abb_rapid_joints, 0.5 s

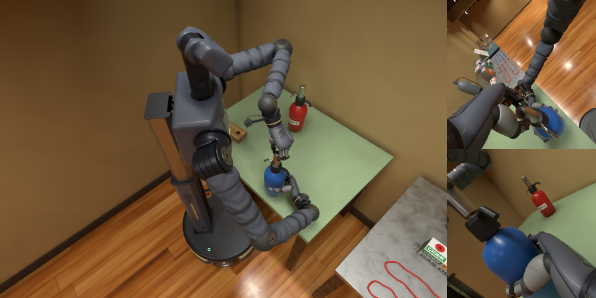R joints 28 33 -63 69 136 -79 -37, 316 -69 860, -87 47 -17, 46 88 8, 94, tips 16 -5 124, 21 108 123, 4 100 126, -13 99 122, -27 97 106. L joints 93 20 -97 134 56 -62 59, 317 -68 1062, 0 0 -100, -45 89 0, 24, tips 15 -27 124, 24 -66 125, 6 -66 125, -10 -40 60, -21 -39 55. Torso joints 778. Base. Camera 140 -681 1933, -4 61 -79, 99 -5 -9
T_ROB_R: MoveAbsJ [27.6,33.4,-62.7,69.1,136.1,-79.0,-37.3], vmax, fine, tool0;
T_ROB_R: g_MoveTo 94.1;
T_ROB_R: Set_thumb [15.6,-5.0,123.9];
T_ROB_R: Set_index [21.1,108.2,123.1];
T_ROB_R: Set_middle [3.7,100.0,126.1];
T_ROB_R: Set_ring [-12.5,98.8,122.2];
T_ROB_R: Set_little [-27.4,96.9,106.2];
T_ROB_L: MoveAbsJ [92.5,20.4,-96.7,133.7,56.4,-62.4,59.2], vmax, fine, tool0;
T_ROB_L: g_MoveTo 23.6;
T_ROB_L: Set_thumb [15.2,-27.3,124.0];
T_ROB_L: Set_index [23.8,-65.9,125.1];
T_ROB_L: Set_middle [5.6,-65.8,124.5];
T_ROB_L: Set_ring [-9.6,-40.1,60.4];
T_ROB_L: Set_little [-20.9,-39.2,54.7];
Set_torso [777.8];
Set_base [0.0,0.0,0.0];

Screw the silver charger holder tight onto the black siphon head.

T_ROB_R: MoveAbsJ [27.7,33.3,-62.8,68.9,135.9,-79.0,-37.5], vmax, fine, tool0;
T_ROB_R: g_MoveTo 79.3;
T_ROB_R: Set_thumb [13.6,22.1,124.9];
T_ROB_R: Set_index [21.2,99.0,126.4];
T_ROB_R: Set_middle [3.9,87.1,126.7];
T_ROB_R: Set_ring [-12.1,91.4,122.7];
T_ROB_R: Set_little [-27.7,97.9,106.0];
T_ROB_L: MoveAbsJ [98.0,21.9,-102.1,120.1,100.9,-42.2,-15.1], vmax, fine, tool0;
T_ROB_L: g_MoveTo 8.6;
T_ROB_L: Set_thumb [16.1,-43.3,120.0];
T_ROB_L: Set_index [22.5,-58.2,123.1];
T_ROB_L: Set_middle [5.5,-60.1,122.3];
T_ROB_L: Set_ring [-9.6,-41.0,57.0];
T_ROB_L: Set_little [-21.2,-40.6,51.9];
Set_torso [779.3];
Set_base [-0.2,0.0,0.0];
